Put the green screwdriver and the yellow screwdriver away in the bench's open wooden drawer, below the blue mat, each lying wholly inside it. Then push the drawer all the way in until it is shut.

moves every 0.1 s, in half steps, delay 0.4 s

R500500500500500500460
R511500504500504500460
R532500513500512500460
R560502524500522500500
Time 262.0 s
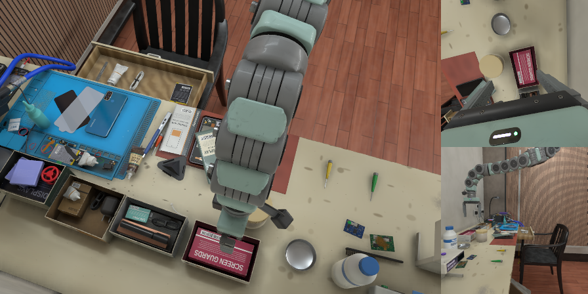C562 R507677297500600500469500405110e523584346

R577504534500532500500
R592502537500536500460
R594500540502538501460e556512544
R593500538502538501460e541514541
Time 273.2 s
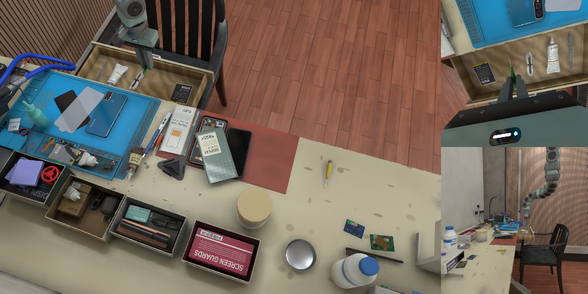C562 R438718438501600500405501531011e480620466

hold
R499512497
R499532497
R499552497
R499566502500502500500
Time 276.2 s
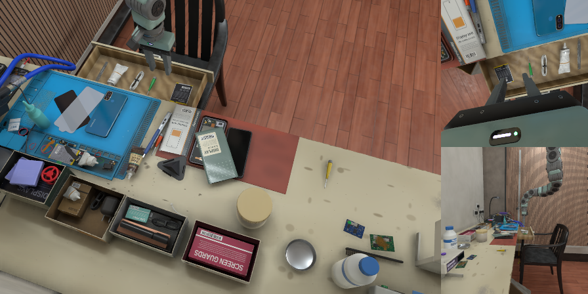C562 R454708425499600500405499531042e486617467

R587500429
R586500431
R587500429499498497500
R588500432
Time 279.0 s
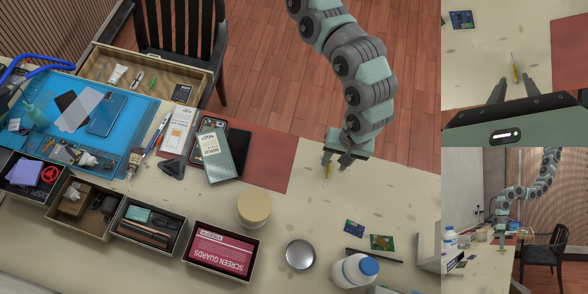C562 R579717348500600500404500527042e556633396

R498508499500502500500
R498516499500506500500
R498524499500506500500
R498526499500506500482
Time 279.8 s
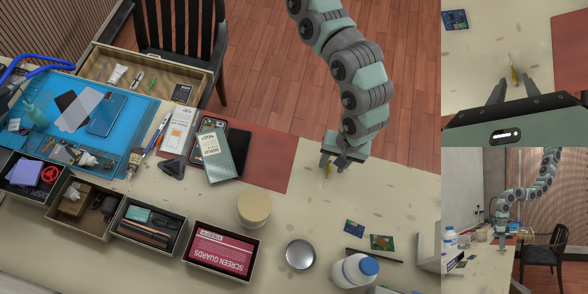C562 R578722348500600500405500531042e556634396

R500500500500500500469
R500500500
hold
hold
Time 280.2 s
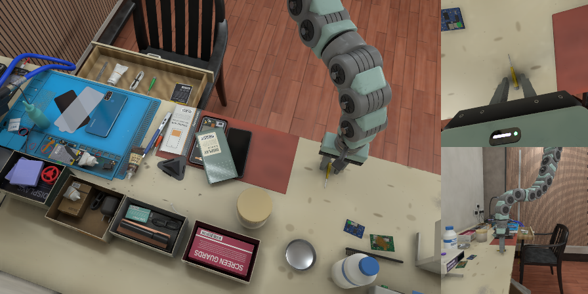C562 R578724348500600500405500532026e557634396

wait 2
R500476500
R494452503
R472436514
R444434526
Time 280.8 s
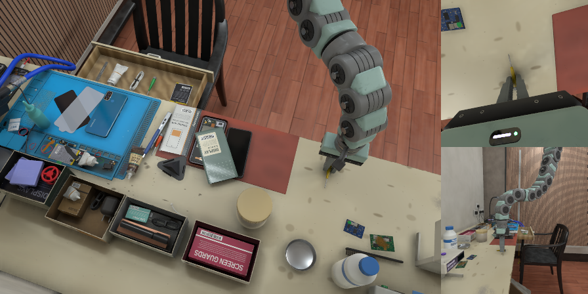C562 R578724348500600500405500532011e557634396

R419454540
R403480547504500502500
R399494551
R397500550
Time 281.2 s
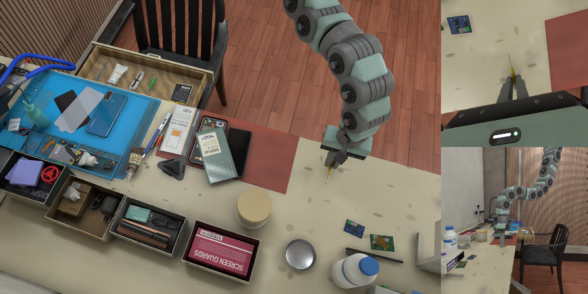C562 R576714349501600499405501532011e553633399

R397502550
R397502550
R396502552
R397502550
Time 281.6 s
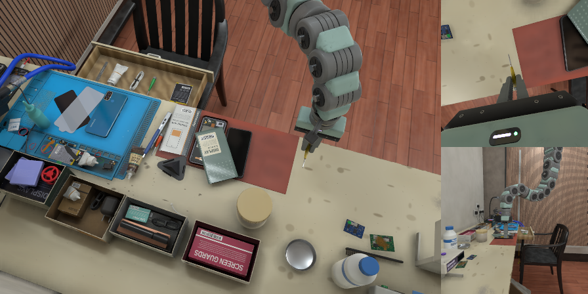C562 R557707358500600499405500532011e538633410

R397500550
R398500549
R398500549e438484550
R398502549
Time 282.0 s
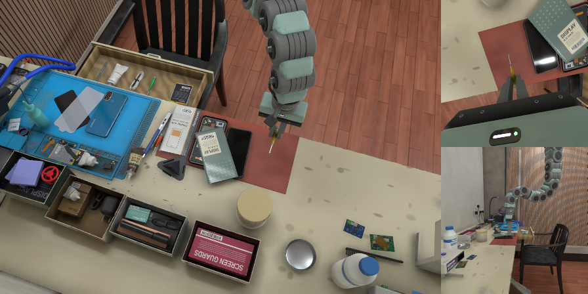C562 R535707369500600500405500532011e524634422

R397502550
R400500550
R400500550499498502500
R400500550
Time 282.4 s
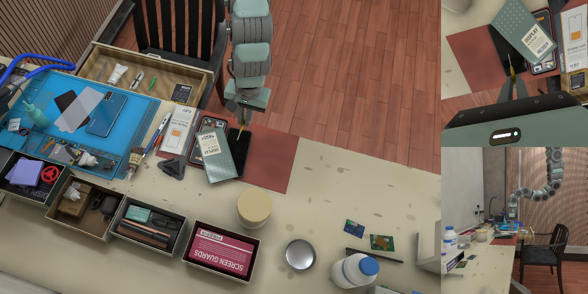C562 R513707379500600500405500532011e510631434

R402500553
R406498558
R413498571
R420498579
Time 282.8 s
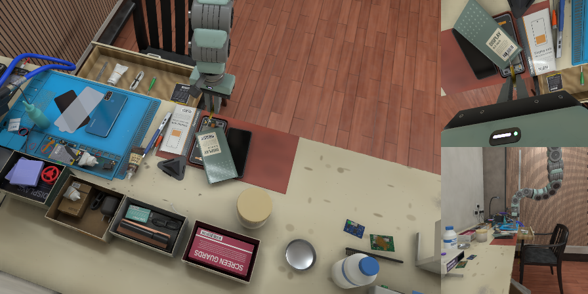C562 R491708390500600500405500531011e499627444

R428500586
R433502589
R439510594
R443522587
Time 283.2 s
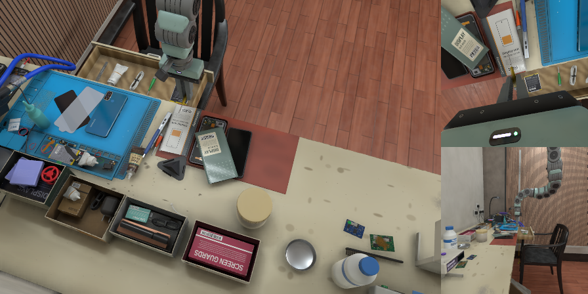C562 R471707403500600500405500531011e490622454

R451552571e499522522
R465576551e503542499
R481584526e504544484
R493578512e508542477
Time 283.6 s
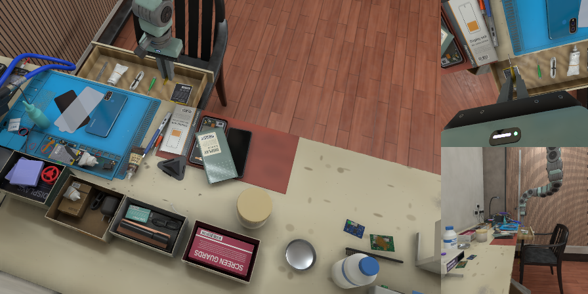C562 R456708423500600500405500531011e486618466

R502560505
R504542500
R502522501
R502508496
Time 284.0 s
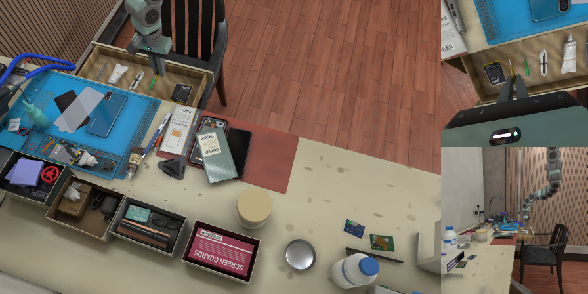C562 R448723434501600499405501531011e485624467

hold
hold
hold
hold
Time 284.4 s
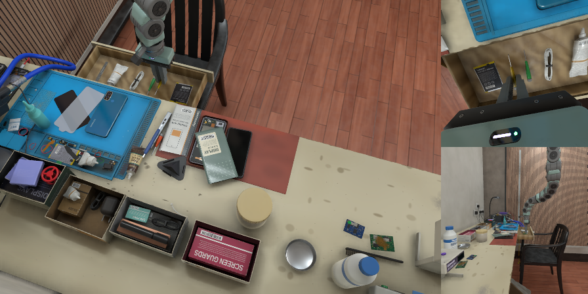C562 R448732435500600500405500531011e486629463

R500520500
R499540502499500497500
R500534500
R498516499502500501517
R502508501
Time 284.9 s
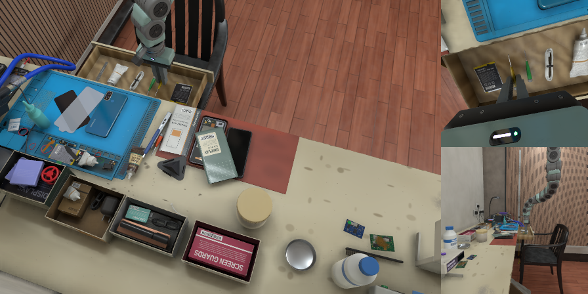C562 R448732435499600500405499531011e486630463

R499504502
hold
hold
hold
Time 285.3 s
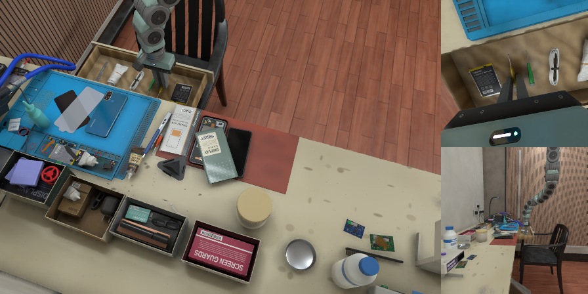C562 R448739435501600500405501531011e486633459

hold
hold
hold
hold
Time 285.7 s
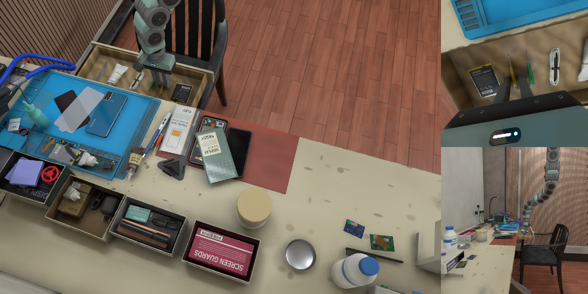C562 R448739435501600500405501531027e486633458

R500480500
R499456502499500502472
R497432510497500501500
R497420519496500500500
R494434549490500501500
R491460575482500504500
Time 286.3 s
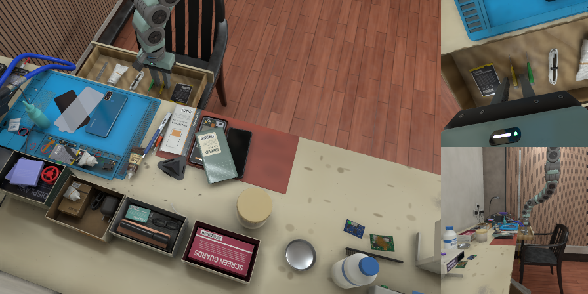C562 R448736435500600500405500531028e486632460

R486480588479500505500
R485494594479502505500
R485500594480502507500
R484504592479500509500
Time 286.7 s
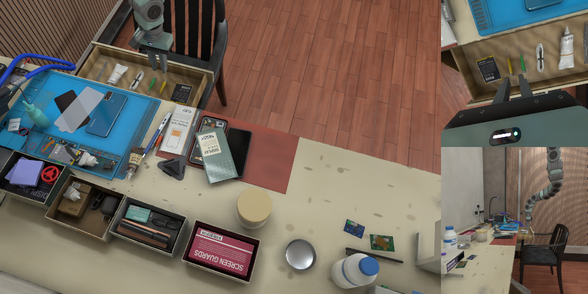C562 R447722442498600495405500531019e487623473

R484524583480500507500
R484546566482500508500
R490562531487500507500
R496564507494500503500
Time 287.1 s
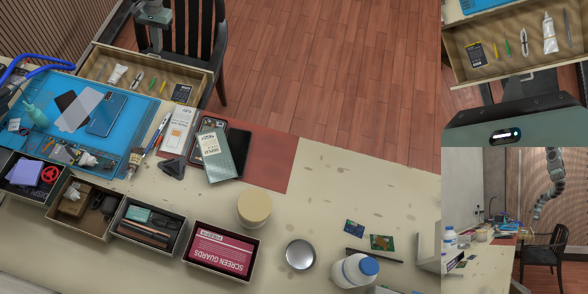C562 R444720462494598480405500531000e493620489

R497552494499500502500
R497538496e471512461
R501522498e482504474
Re495500488
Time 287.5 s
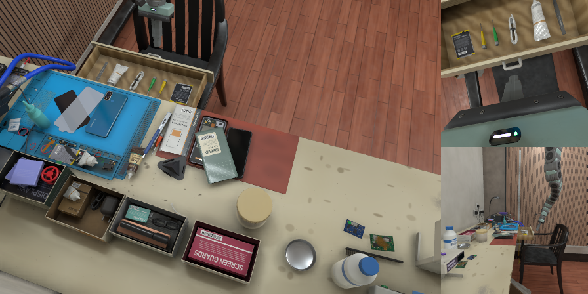C562 R441731473490594467405500531000e494627491

hold
hold
hold
hold
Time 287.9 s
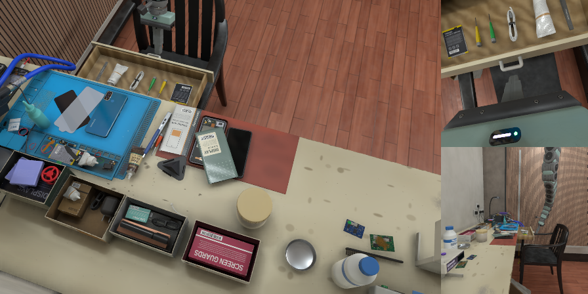C562 R441738472489594467405500531000e488631484

R497500489
R492500477
R491500470
R491500470
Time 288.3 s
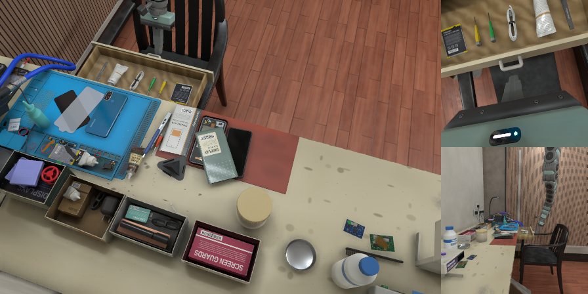C562 R441738472489594467405500531000e488631484

R490500465
R486500451
R480500437
R480500429
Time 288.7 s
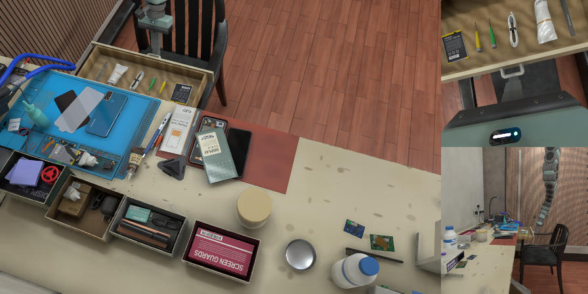C562 R439738468489594468405500531000e488631482

R475498418
R473498412
R472498409
R471498411
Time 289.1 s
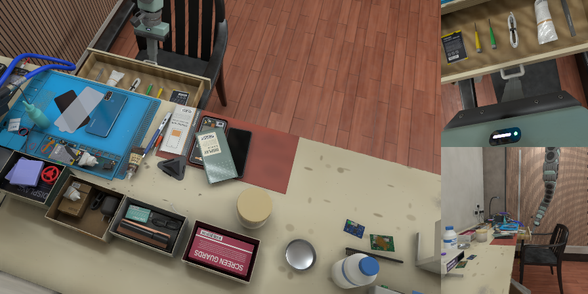C562 R436738458489594468405500531000e486631478

R472498414
R474498424
R480496437
R483496447
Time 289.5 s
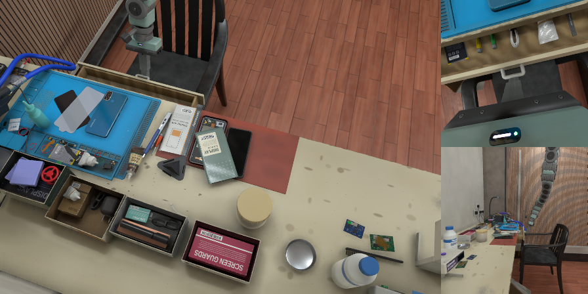C562 R431738441489594468405500531000e481632467

R488496459
R491498470
R493498480
R494498483
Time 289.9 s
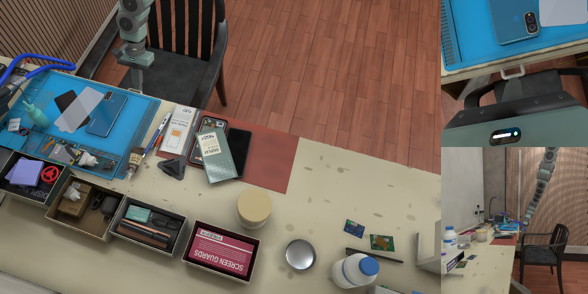C562 R426738427489594468405500531000e476631453

R493496484
R493496484
R493498487
R495498488
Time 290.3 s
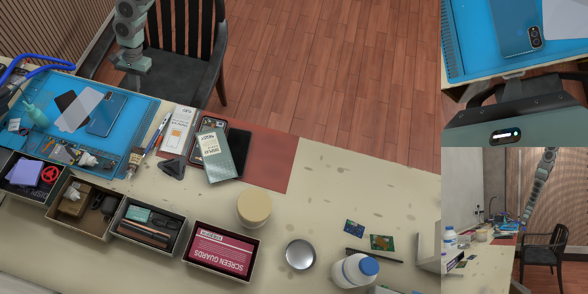C562 R425738422489594468405500531000e473630446

R496498491
R495498488
R494498485
R494498483
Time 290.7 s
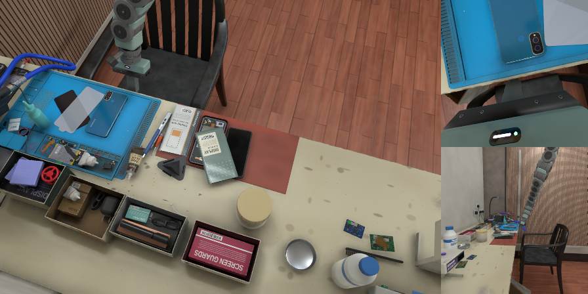C562 R424738420489594468405500531000e471629444

hold
hold
R500494500497500501540e505502512
R506488519497500501540e519502536
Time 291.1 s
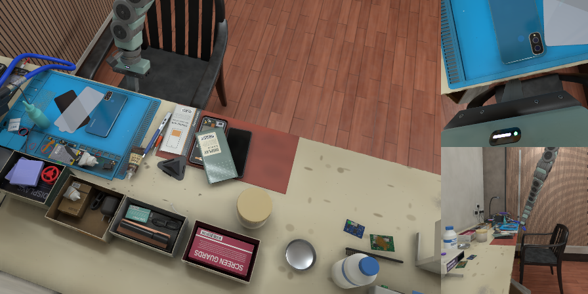C562 R424738420490594468405500531000e471629443

R509480537502500501540e530502558
R512474548505500498540e528496573
R514470542506498497540e523494579
R515460543509500496540
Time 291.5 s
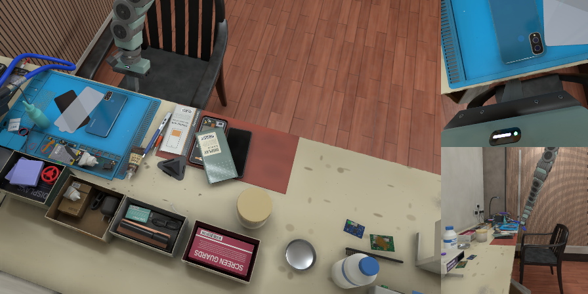C562 R424737420489594468405500531000e471629443

R516440545516500493540
R516432545520498493540
R513436535518498492540
R511448526514500492540e492466514
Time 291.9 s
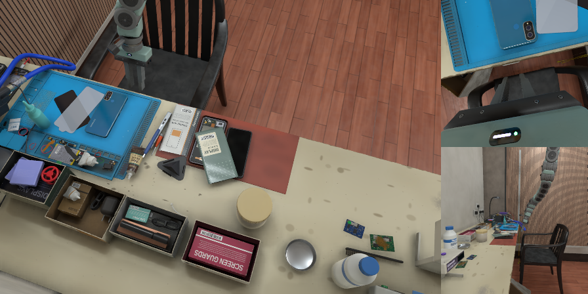C562 R427731430491596473405500531033e477628457

R503460520511502492540e497484505
R500474512507500495537
hold
R498496504
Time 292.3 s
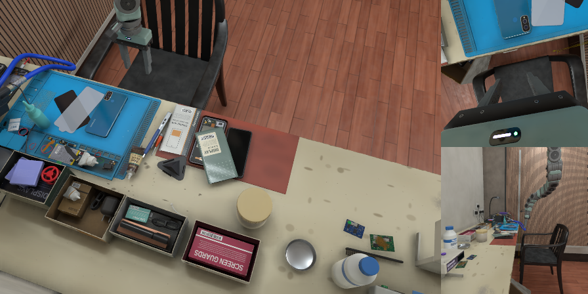C562 R430718438495599486405499530069e477618469

hold
hold
hold
hold
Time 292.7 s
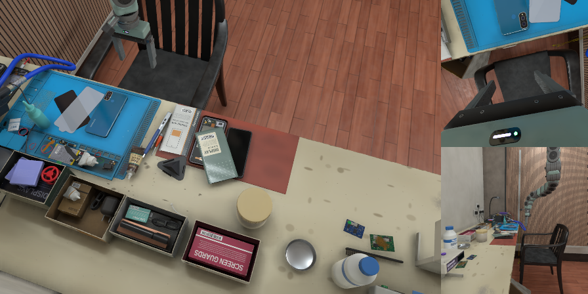C562 R431714440497600491405500530105e477615470

hold
hold
hold
hold
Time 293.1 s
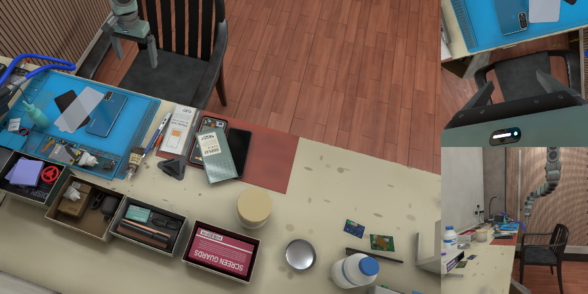C562 R431713440498600491405501530110e476615470

hold
hold
hold
hold
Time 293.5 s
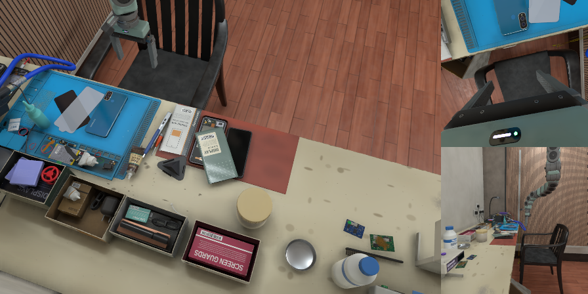C562 R431713440498600491405501530110e476615470

done
